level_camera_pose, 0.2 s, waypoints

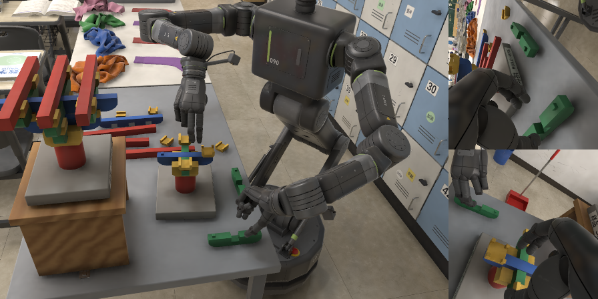R -39 568 841, 3 100 -2, -8 -2 -100, 57, tips 15 11 124, 24 83 126, 6 83 125, -10 41 63, -22 40 57. L 92 706 648, -49 87 -9, 18 0 -98, 43, tips 15 -18 124, 24 -76 125, 6 -76 125, -10 -40 66, -21 -39 60. Base. Camera 1571, 3 60 80, 100 -5 0
R490642460503600498492498400057t500500500i500500500m500500500r500500500l500500500 L523676412451587491518500402043t500500500i500500500m500500500r500500500l500500500 B500500500

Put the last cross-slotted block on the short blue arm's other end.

R479645469505600498474499403057r500500501l501499502 Li500500501r499499500
